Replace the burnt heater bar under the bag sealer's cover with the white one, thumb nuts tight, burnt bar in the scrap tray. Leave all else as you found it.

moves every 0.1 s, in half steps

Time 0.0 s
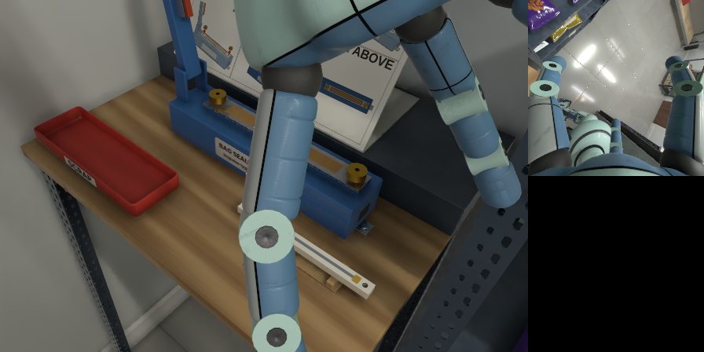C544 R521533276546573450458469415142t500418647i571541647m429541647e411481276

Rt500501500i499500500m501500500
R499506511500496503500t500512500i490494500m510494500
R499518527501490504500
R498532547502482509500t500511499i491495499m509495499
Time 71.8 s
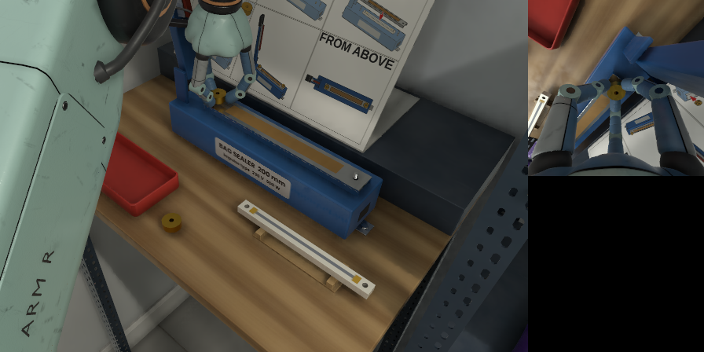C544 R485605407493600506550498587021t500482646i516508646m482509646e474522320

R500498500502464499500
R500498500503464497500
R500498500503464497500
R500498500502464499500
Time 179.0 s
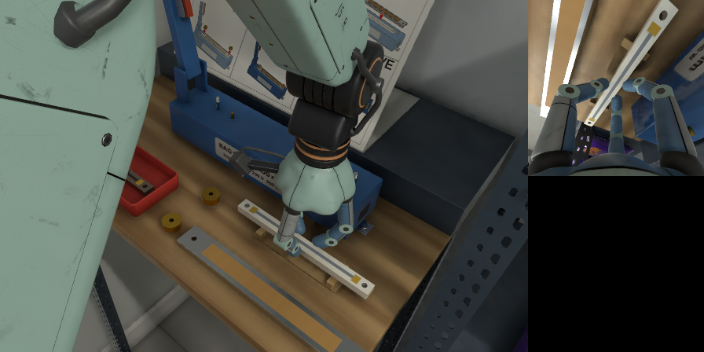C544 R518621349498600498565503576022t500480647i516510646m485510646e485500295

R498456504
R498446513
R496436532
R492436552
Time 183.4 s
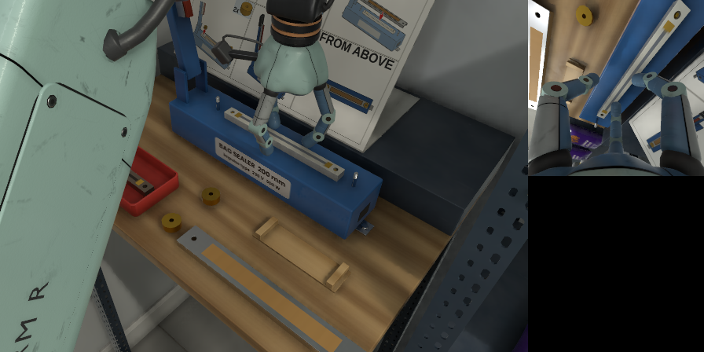C544 R511604379498600498564503576057t500462647i532518646m469518647e483508306

R494504397t500498500
R492516399
R495526402500502500500
R495536405502502499500
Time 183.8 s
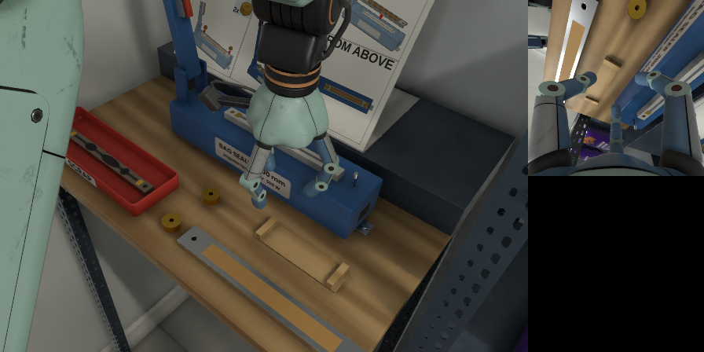C544 R509608357499600499565501576063t500460647i534519646m466520647e479496292

R494544407
R495546415
R495544423499500498500
R496534440
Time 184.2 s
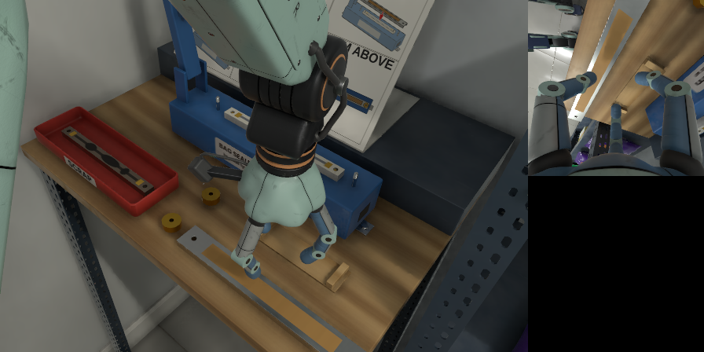C544 R508617338500600500565500576063t500460647i534520646m466520647e478492285

R497522460
R500512482500500500500
R500504494
hold
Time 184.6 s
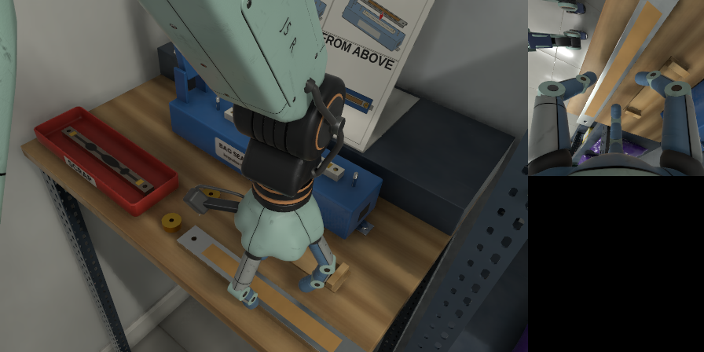C544 R507620333500600500565500576063t500460647i534520646m466520647e478492284

hold
R499510498
R499522498
R499526498
R500522500
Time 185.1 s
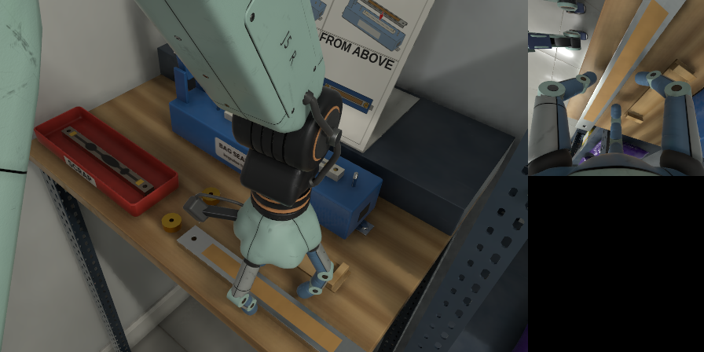C544 R507624332500600500565500576063t500460647i534520646m466520647e479493286

R500514500
hold
hold
Rt500506500i495497500m505497500
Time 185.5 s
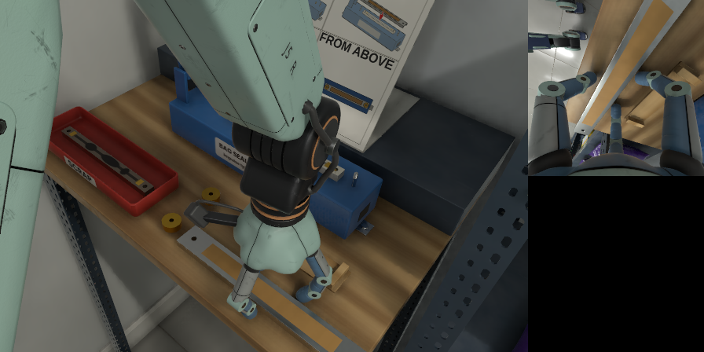C544 R507626332500600500565500576063t500460647i534519646m466520647e480494287

Rt500512500i490494500m510494500
Rt500506500i496498500m504497500
Rt500504499i495497499m506497498
Rt500504498i496497498m505497498
Rt500507498i494496498m507495498
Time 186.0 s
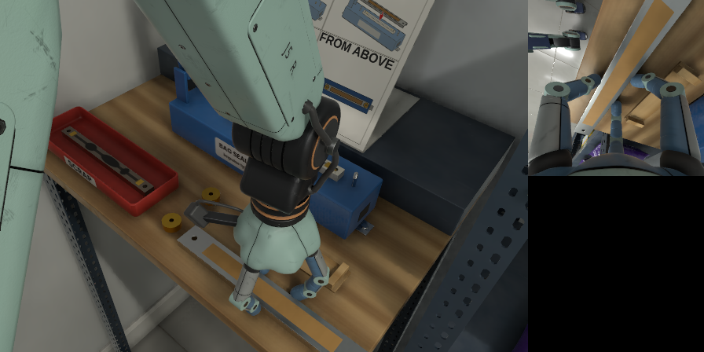C544 R507626332500600500565500576048t500467647i527516646m474516646e480494287

Rm504495499
Ri497496499
hold
R500498500
R500496500
R500494500
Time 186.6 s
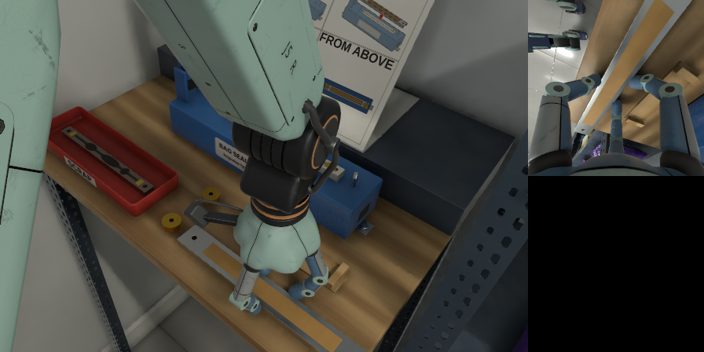C544 R507626332500600500565500576045t500467647i525516645m475516646e480494287

R500492500i499496499m501495499
R500492500
R500494500
Ri500495500
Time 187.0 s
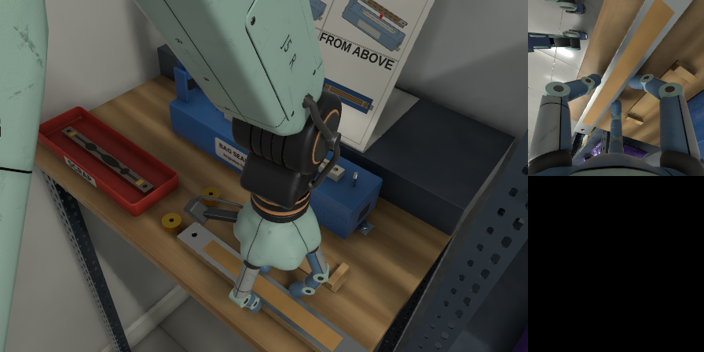C544 R507624332500600500565500576045t500467647i525515645m475515646e479493286

hold
hold
R500484500
R501470502
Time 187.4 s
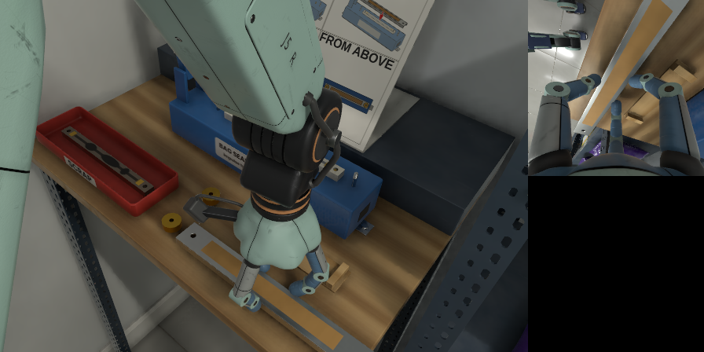C544 R507623332500600500565500576045t500467647i526515646m475515646e479492285

R500462516
R502460536
R504458560
R505458580
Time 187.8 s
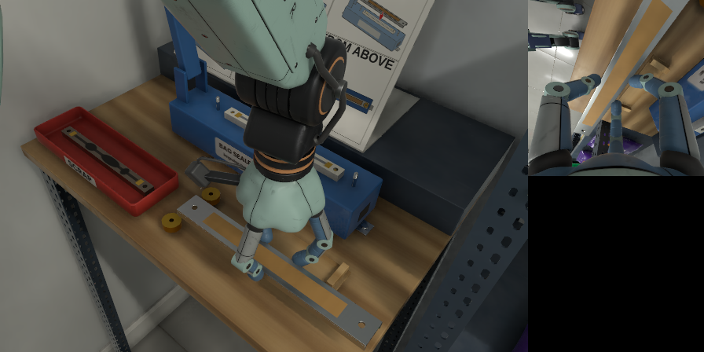C544 R508614340500600500565500576045t500467647i526515646m475515646e477492284

R507458591
R507460594
R506466593500498500500
R505470595
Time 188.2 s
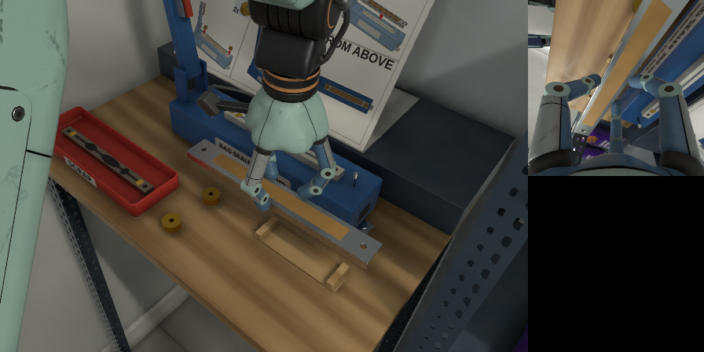C544 R509606360500600499565501576045t500467647i526515646m475515646e479497293

R507476597500500500500
R507482597
R506488593500500500500
R505494583
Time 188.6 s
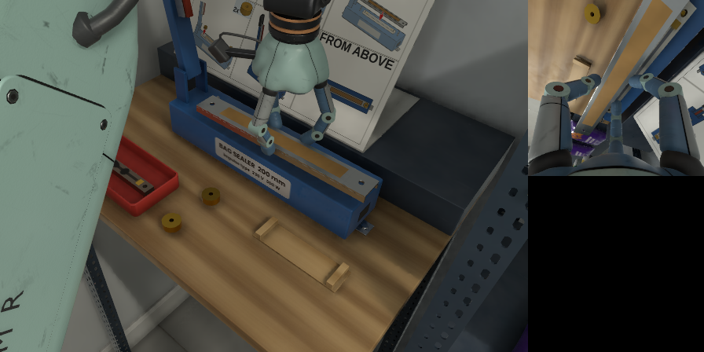C544 R511601381500600498565502576045t500467647i526515646m475515646e482508305

R504508554
R501518526
R501514507
hold
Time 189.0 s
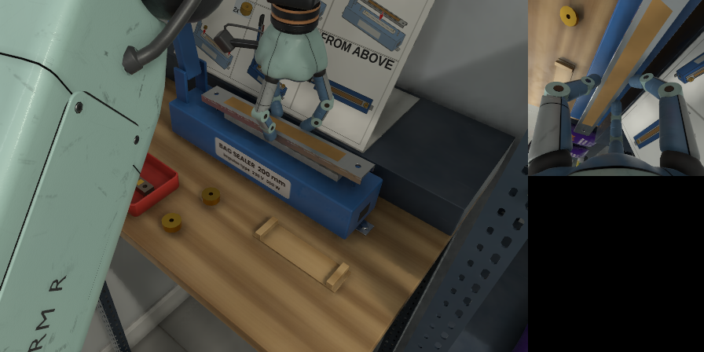C544 R512604388500600499565501576045t500467647i526515646m475515646e483514311

hold
hold
R500502500501500502500
R502506499503502503500
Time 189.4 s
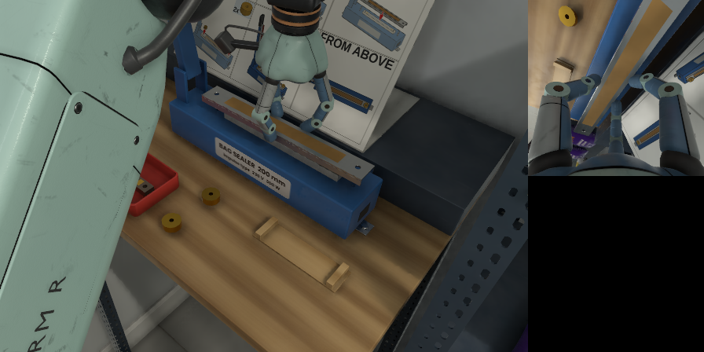C544 R512604388499600500565501576045t500467647i526515646m475515646e483514311

R502508499
R500506500
R500506500
R500506500
